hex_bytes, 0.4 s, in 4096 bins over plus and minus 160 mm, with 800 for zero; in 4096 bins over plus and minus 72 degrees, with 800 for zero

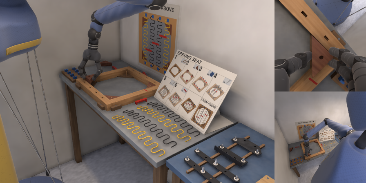R -294 630 1470, -17 98 -8, -96 -15 22, 37, tips 0 -30 177, 15 30 178, -15 29 178. Base. Camera 696, 0 45 89, 100 0 0

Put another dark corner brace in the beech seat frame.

7F77FC82B800800800DB7800800800800800800800800800800800800
